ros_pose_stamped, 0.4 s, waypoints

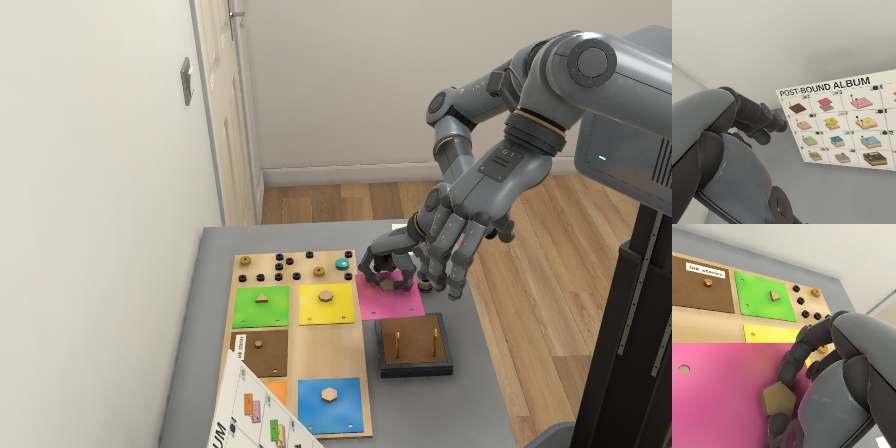R 410 -297 985, 7 5 -100, 31 -95 -2, 13, tips 17 25 108, 25 63 109, 6 45 64, -14 43 57. L 604 60 1367, 0 0 -100, -100 0 0, 96, tips 17 13 122, 29 -106 123, 6 -107 125, -18 -107 121. Base. Camera 1103 477 1858, -49 -66 -58, -79 61 -3
right_pose: {position: {x: 0.4104, y: -0.2967, z: 0.9845}, orientation: {x: -0.986, y: -0.158, z: -0.040, w: 0.019}}
right_gripper: {position: 0.0128}
right_thumb: {thumb_x: 0.0173, thumb_y: 0.0247, thumb_z: 0.1083}
right_index: {index_x: 0.0254, index_y: 0.0633, index_z: 0.1093}
right_middle: {middle_x: 0.0056, middle_y: 0.0446, middle_z: 0.0642}
right_ring: {ring_x: -0.0136, ring_y: 0.0430, ring_z: 0.0573}
left_pose: {position: {x: 0.6036, y: 0.0595, z: 1.3668}, orientation: {x: 0.707, y: -0.707, z: -0.001, w: 0.000}}
left_gripper: {position: 0.0960}
left_thumb: {thumb_x: 0.0169, thumb_y: 0.0126, thumb_z: 0.1220}
left_index: {index_x: 0.0291, index_y: -0.1060, index_z: 0.1235}
left_middle: {middle_x: 0.0056, middle_y: -0.1069, middle_z: 0.1246}
left_ring: {ring_x: -0.0180, ring_y: -0.1070, ring_z: 0.1210}
base: {forward: 0.0000, left: 0.0000, turn_left: 0.000}

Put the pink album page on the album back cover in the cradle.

right_pose: {position: {x: 0.3390, y: -0.2553, z: 0.9698}, orientation: {x: -0.989, y: -0.140, z: -0.051, w: 0.026}}
right_gripper: {position: 0.0000}
right_thumb: {thumb_x: 0.0184, thumb_y: 0.0289, thumb_z: 0.1058}
right_index: {index_x: 0.0244, index_y: 0.0554, index_z: 0.1053}
right_middle: {middle_x: 0.0056, middle_y: 0.0446, middle_z: 0.0632}
right_ring: {ring_x: -0.0135, ring_y: 0.0432, ring_z: 0.0562}
left_pose: {position: {x: 0.6036, y: 0.0595, z: 1.3670}, orientation: {x: 0.707, y: -0.707, z: 0.000, w: 0.000}}
